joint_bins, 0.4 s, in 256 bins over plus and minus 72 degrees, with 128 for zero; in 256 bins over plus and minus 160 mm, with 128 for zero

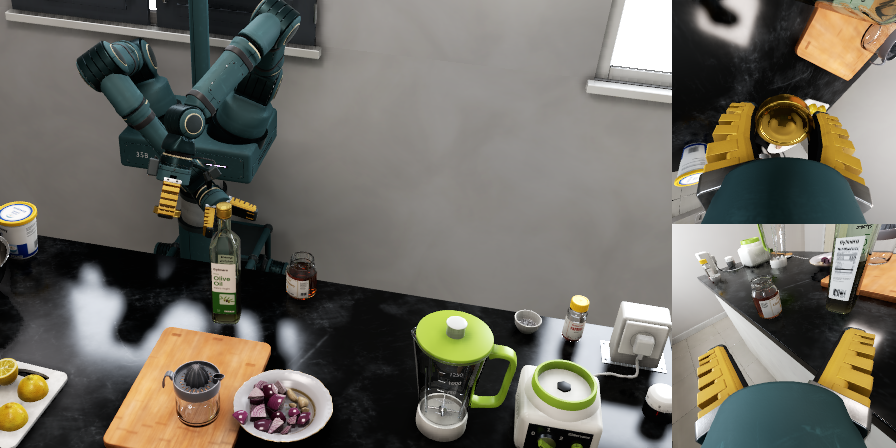R joints -17 68 17 115 -12 -59 148, 498 242 89, 62 75 -23, 77 -64 -1, 87. L joints 5 35 16 94 128 -33 148, 678 148 224, 50 -7 -86, 83 32 46, 54. Torso joints 176. Camera 2154 764 1245, -82 -14 -55, -20 98 5

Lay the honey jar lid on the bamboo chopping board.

137 105 124 153 134 137 129 253 125 145 130 112 111 123 88 129 128
